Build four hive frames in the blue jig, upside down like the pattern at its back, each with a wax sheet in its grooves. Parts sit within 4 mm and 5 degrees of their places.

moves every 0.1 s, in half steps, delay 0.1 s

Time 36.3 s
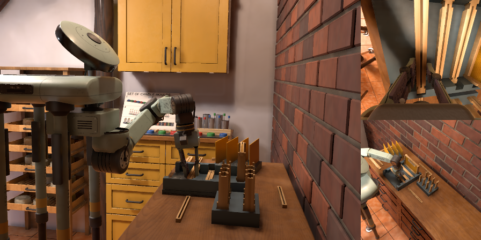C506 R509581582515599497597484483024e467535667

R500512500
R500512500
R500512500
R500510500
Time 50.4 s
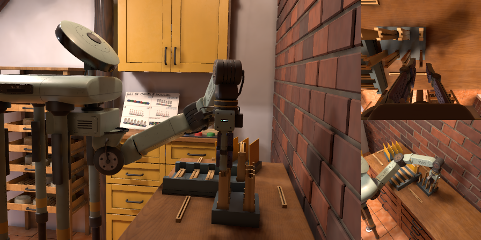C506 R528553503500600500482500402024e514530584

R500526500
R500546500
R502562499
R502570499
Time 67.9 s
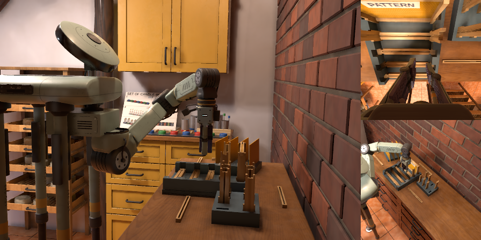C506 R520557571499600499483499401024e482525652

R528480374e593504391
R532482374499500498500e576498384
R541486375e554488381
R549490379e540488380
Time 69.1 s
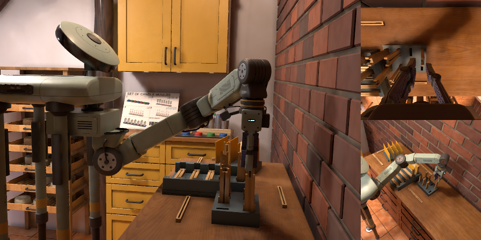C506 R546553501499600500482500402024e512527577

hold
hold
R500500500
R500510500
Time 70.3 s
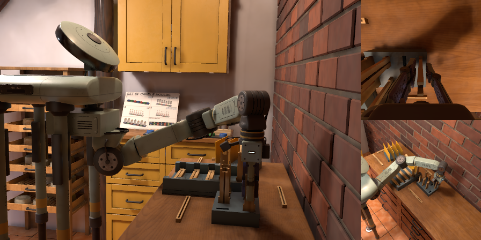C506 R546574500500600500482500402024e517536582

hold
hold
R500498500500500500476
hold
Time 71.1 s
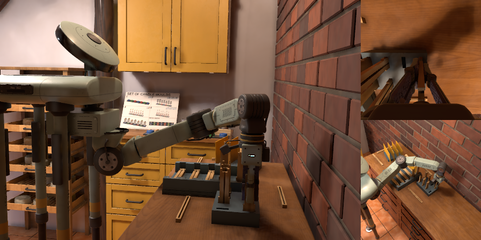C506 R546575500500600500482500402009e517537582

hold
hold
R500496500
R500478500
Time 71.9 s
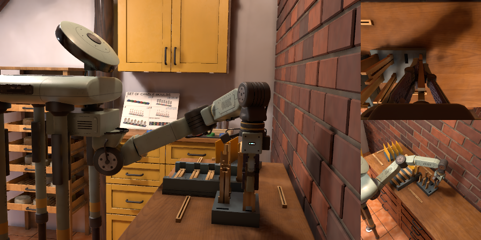C506 R546566500500600500482500402009e516534581

hold
hold
hold
R487482500
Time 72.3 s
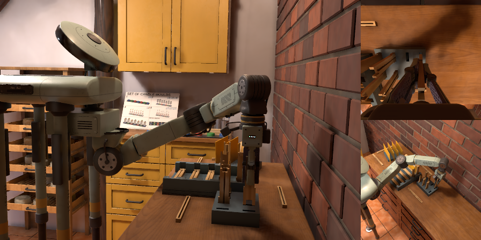C506 R546563500500600500482500402009e514532579

R472460499
R454434501
R444420509
R436416529
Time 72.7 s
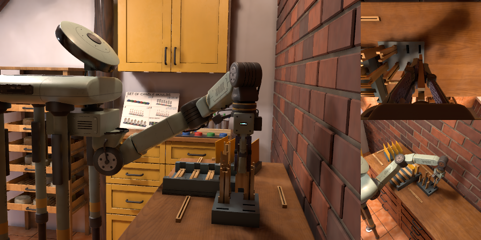C506 R539552500500600500482500402009e512528579

R437424550
R446446576
R459472599
R472498614
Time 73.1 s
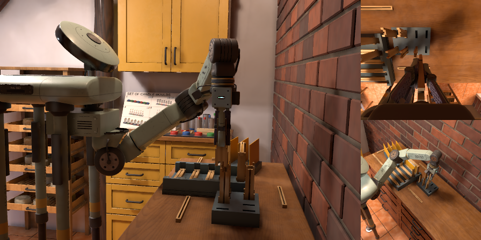C506 R526538513501600499482500402009e508519589

R484516616
R492532615501498504500
R496540616
R500546614
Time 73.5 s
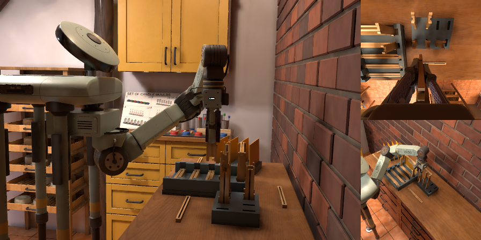C506 R523542538501600499483499401009e507522614

R502552608
R502560601501500502500e460534603
R500568591e449526596
R497568563e465532570
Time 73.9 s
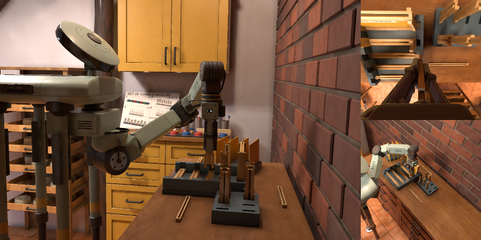C506 R523554561500600499483499401009e501532637

R495566527e477522542
R495550498e481494517
R493532486e492488501
R496514489
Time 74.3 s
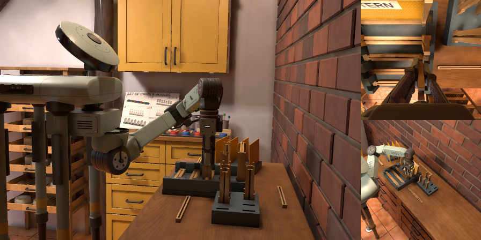C506 R522567566500600499483499401009e495535647

hold
hold
hold
R500500500
R501502497
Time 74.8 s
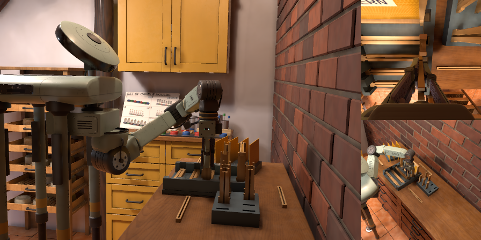C506 R521568565500600499483499401009e495535647

R501504496
R501506496
R500508500
R500510500
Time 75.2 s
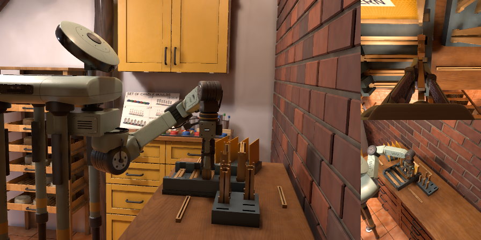C506 R521569564500600499483499401009e496535647

R500512500
R500512500
R500512500
R500510500
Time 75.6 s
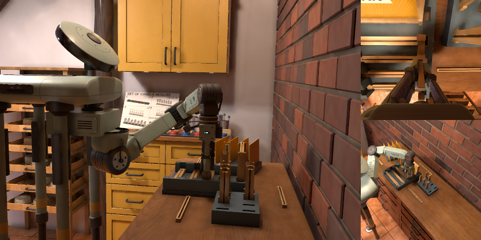C506 R521571564500600499483499401009e496536647

R500508500
R500506500
hold
hold
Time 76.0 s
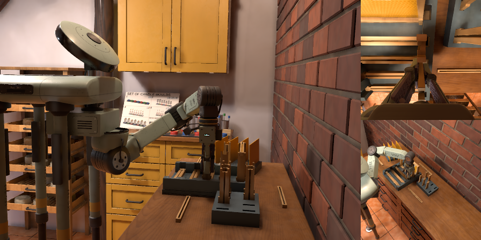C506 R521573564500600499483499401009e496537648

R500502500500500500515
hold
hold
hold
hold
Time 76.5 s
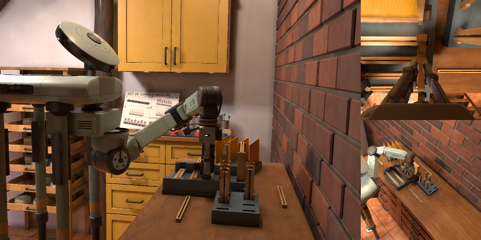C506 R521573564500600499483499401019e496537648

hold
R500490500
R500474500
R500450500
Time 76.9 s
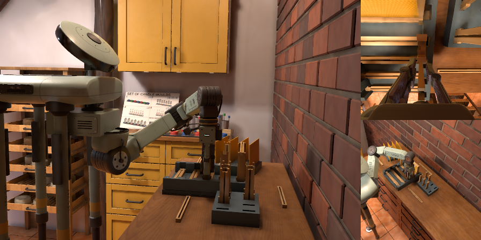C506 R521572564500600499483499401024e496537648

R500426500
R500418500e491458480
R500424500e491460480
R500438500e493470481
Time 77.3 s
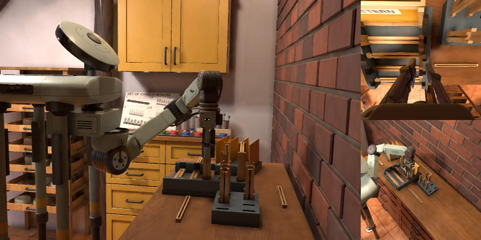C506 R521558564500600499483499401024e495530645

R499458498e497480486
R502476499e499488492
R500492500
hold
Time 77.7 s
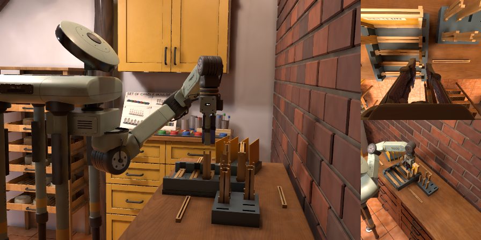C506 R521548564500600499483499401024e494525642

R500500500
hold
B496501495
B485503481
B472507464
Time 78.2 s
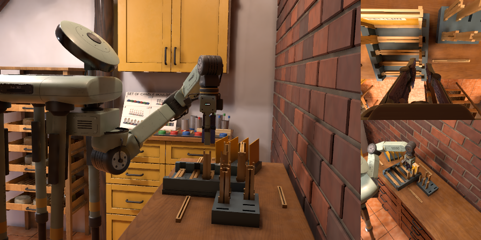C506 R521548564500600499483499402024e493525641

B463509452
B462510451
B468508460
B482504477
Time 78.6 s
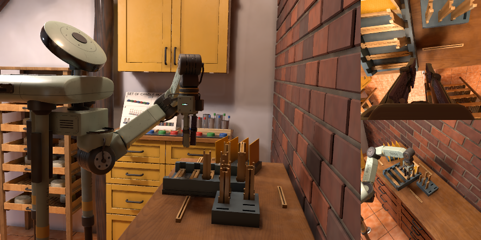C506 R501547552500600499470499405024e484525632

hold
hold
hold
hold
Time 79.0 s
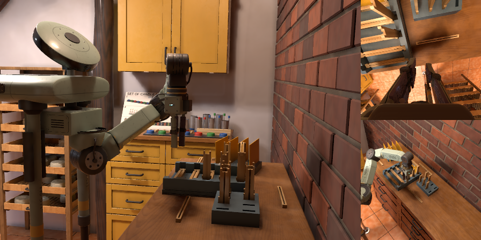C506 R495548549500600499466499406024e481525630

hold
hold
hold
hold
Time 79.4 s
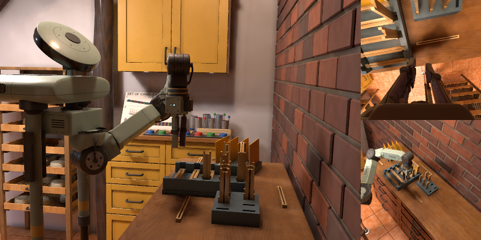C506 R495548549500600499467499406024e481525630

R522502494500498500500
R547504490
R577508482500494500500
R599508476500490500500
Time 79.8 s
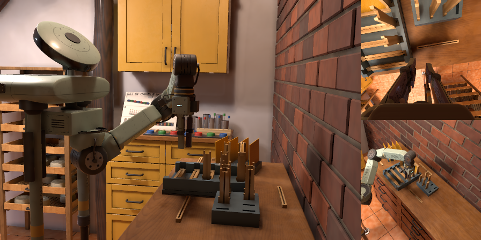C506 R502548547500600499468499405024e483526628

R609510473502490499500
R616512474501490497500e526502440
R616510474501488497500
R613508473501488497500
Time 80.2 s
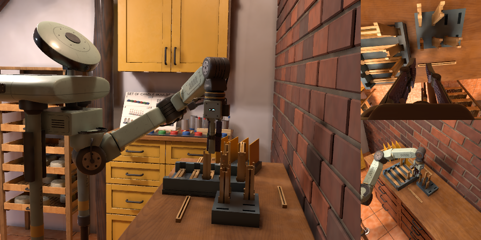C506 R527550542499600500476500403024e489527616

R605510475501490497500
R593512478500492496500
R565512484
R542510490
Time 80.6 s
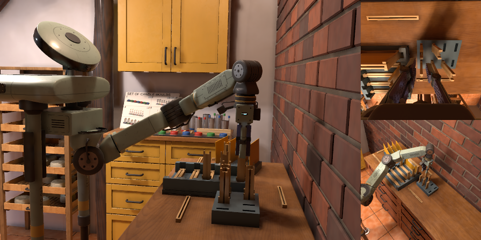C506 R548552537499600500482500402024e494529598

R523504496
R508500498
hold
R500500500
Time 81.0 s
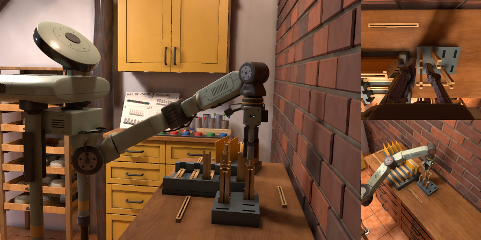C506 R552553536500600500482500402024e494530593

R500504500
R500520500
R500538500
R502558499
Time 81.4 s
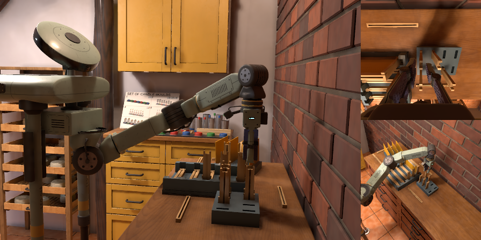C506 R552556536500600500482500402024e495531595

R502572499
R500570500
R500560500
R500540500
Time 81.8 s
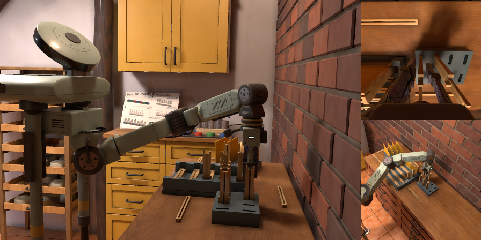C506 R552571535501600500482500402024e497538601

R500524500
R500512500
hold
hold
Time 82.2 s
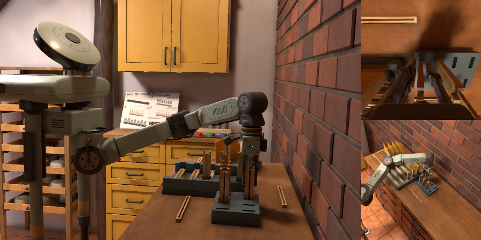C506 R552576535500600500482500402024e498541603

R500498500500500500476
hold
hold
hold
hold
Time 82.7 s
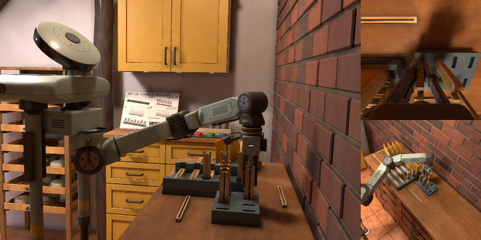C506 R552576535500600500482500402009e498541603

hold
hold
hold
R500488500
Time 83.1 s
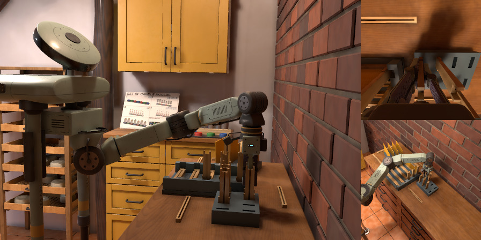C506 R552576535500600500482500402009e498541603

R500468500
R500450500
R499442498
R497452499
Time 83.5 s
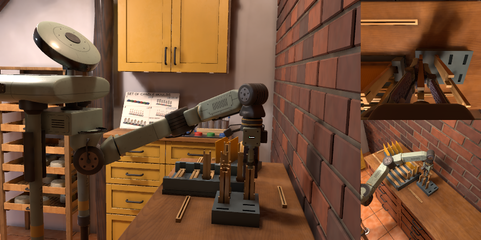C506 R553568535500600500482500402009e497538601

R500478500
R500496500
hold
hold
R492478491
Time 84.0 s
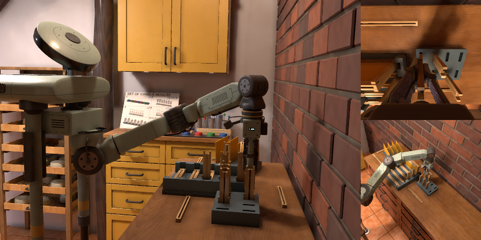C506 R552563535500600500482500402009e496535598

R479454482
R445442480
R411440484
R392452499
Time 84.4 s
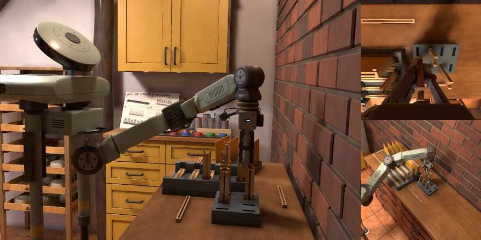C506 R546555532501600500482500402009e494530597

R383468520499498503500
R390484548e471484587
R401496576e466492602
R425510599e465512609
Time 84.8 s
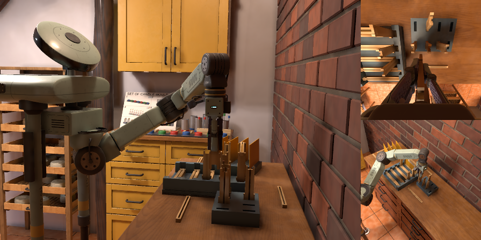C506 R522547536502600500483500401009e489525612

R446526615e461528614
R466540615e461540607
R476550605e460544596
R486562572e458524572
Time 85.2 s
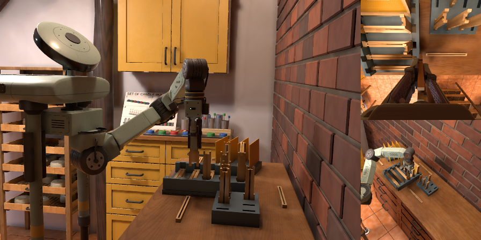C506 R509552560501600499483500401009e480530636

R493568536e468512545
R497558504e492512518
R499540487
R500522488
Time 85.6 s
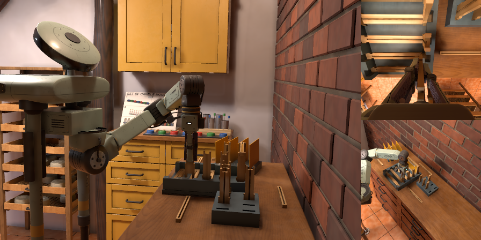C506 R507565569500600500483500401009e474535647

hold
hold
hold
hold
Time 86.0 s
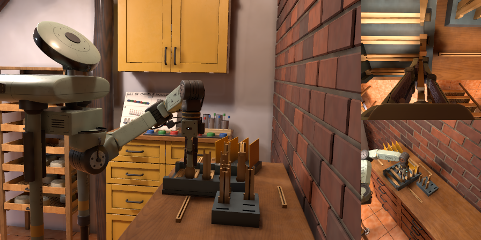C506 R507568568500600500483500401009e475536647

R499502498
R498504497
R498506497
R499508498
R500510500
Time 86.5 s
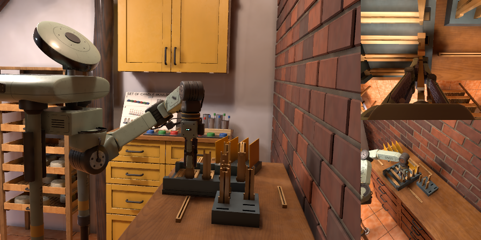C506 R507569567500600500483500401009e475536647

R502512499
R500512500501500502500
R500512500
R500510500
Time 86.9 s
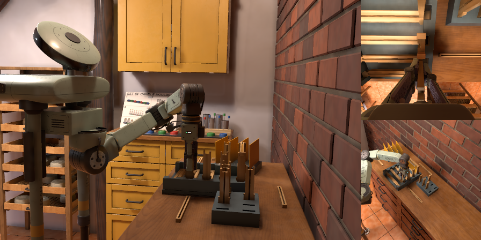C506 R507572567500600500483500401009e476537647

R500510500
hold
R500502500
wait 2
R500502500500500500515
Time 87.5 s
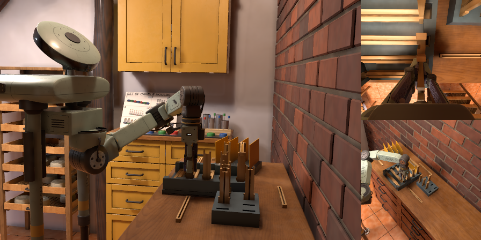C506 R507573567500600500483500401009e476538647

hold
hold
hold
hold
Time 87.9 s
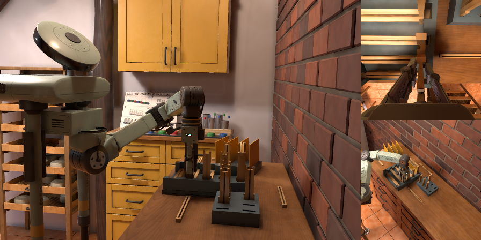C506 R507573567500600500483500401023e476538648

hold
R485498502
R462496505
R439490507
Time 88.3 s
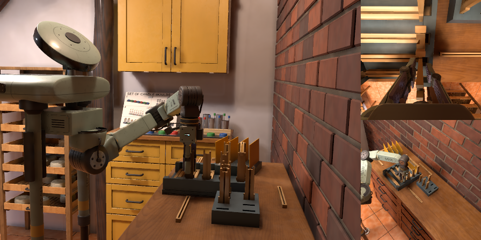C506 R504573567500600500483500401024e475538648

R426482503e472482516
R440474490
R476464470
R521458452
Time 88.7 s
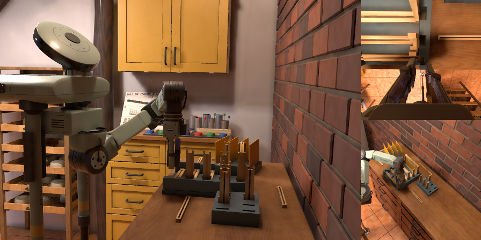C506 R491568566500600500483500401024e471535651

R560454436
R586456429
R598460429e543472409
R606464431
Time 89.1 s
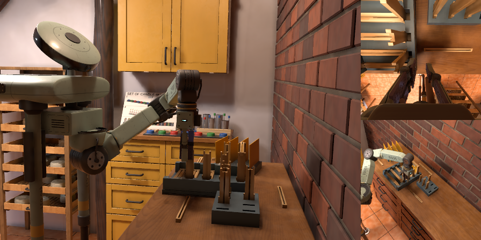C506 R505559552499600501483500401024e479528636

R609468429
R609476429
R608484430
R602492433
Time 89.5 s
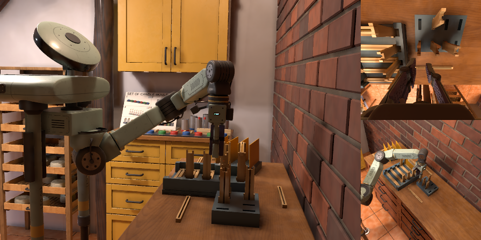C506 R529552537498600501483500401024e488525613

R597498436500502496500
R581506448
R553514468
R533514486
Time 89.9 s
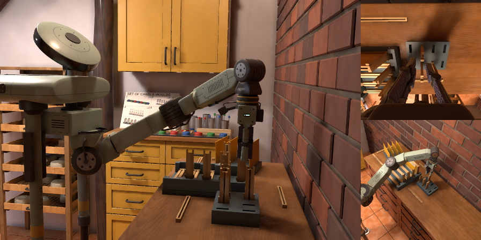C506 R547552524498600501482500402024e493528587

hold
hold
R500500500499500498500
hold
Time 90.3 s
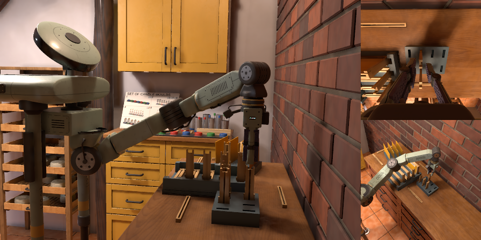C506 R550553524500600501482500402024e493529583

R502510499
R500528500
R500550500
R501566502
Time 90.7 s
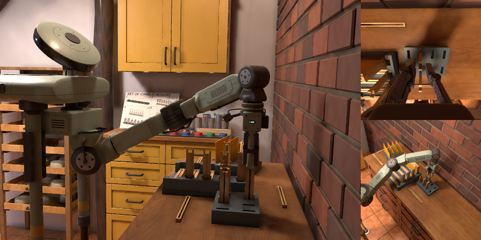C506 R550558523500600500482500402024e494530585

R503572501
R503564501
R500548500
R498532501
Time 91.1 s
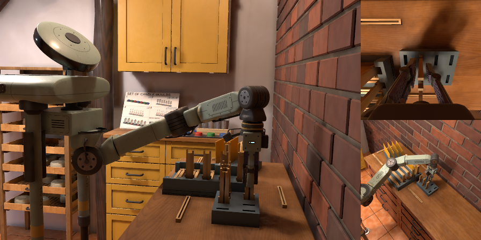C506 R551572524500600500482500402024e497536591

R500516500
R500506500
hold
hold
